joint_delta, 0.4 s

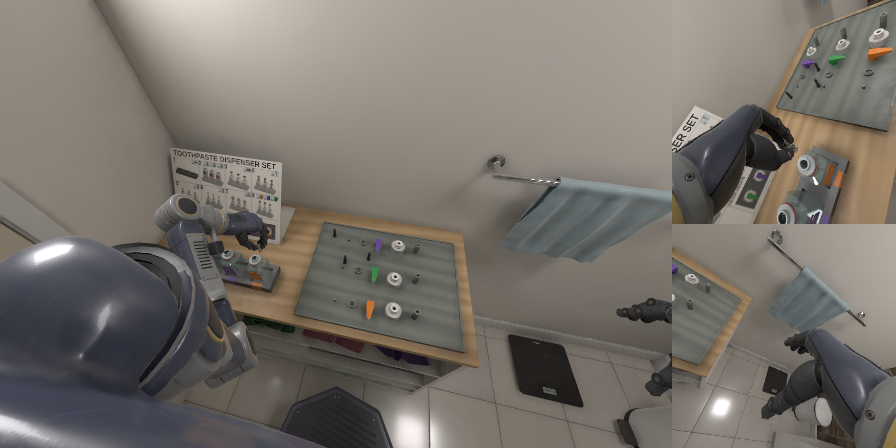R joints 50 34 -13 117 35 -115 -17, 411 -360 335, 0 0 -100, 100 9 0, 96, tips 15 -12 123, 21 106 124, 4 106 125, -13 107 122, -28 104 102. L joints 60 17 -5 97 42 -102 -67, 375 420 178, 3 -2 -100, -90 44 -4, 4, tips 15 -37 125, 24 -56 125, 6 -56 125, -10 -42 57, -22 -41 52. Torso joints 713. Base. Head 26 50. Camera 102 34 770, 57 28 -77, 44 -90 0

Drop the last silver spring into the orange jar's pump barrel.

L530478515512499492447496t501492498i499505499m500503499r500500500l501500501 B500500500
